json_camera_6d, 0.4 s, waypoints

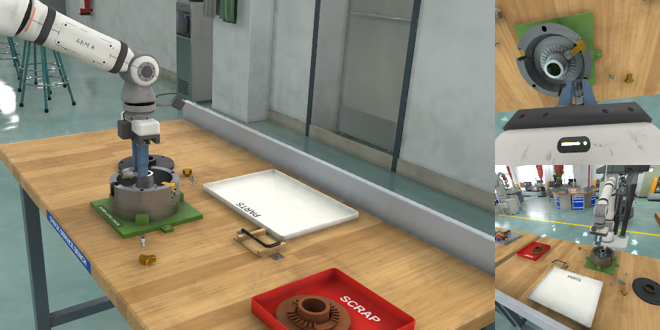R -237 9 1241, -5 94 34, 52 31 -79, 17. Camera 580, 4 -94 -35
{"arm": {"position": [-0.237, 0.009, 1.241], "rotation": [0.851, -0.138, 0.507, 0.523, 0.310, -0.794], "gripper": 0.017}}

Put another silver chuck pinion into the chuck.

{"arm": {"position": [-0.270, 0.014, 1.277], "rotation": [0.823, -0.169, 0.543, 0.567, 0.309, -0.764], "gripper": 0.000}}
